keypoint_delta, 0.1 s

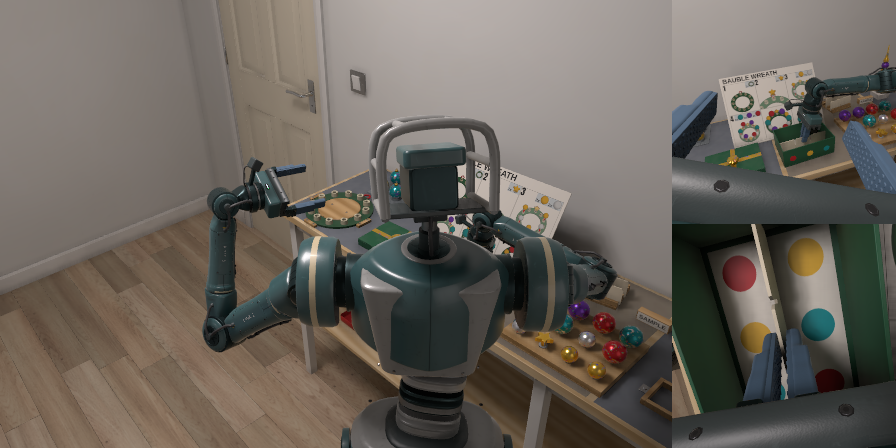R 311 1041 1384, -17 97 19, 74 0 67, 7. L -100 662 1240, 90 7 42, 38 32 -87, 110. Base. Camera 1915, -3 53 85, 100 6 0

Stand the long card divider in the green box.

R500500500497500497504500503 B500500500
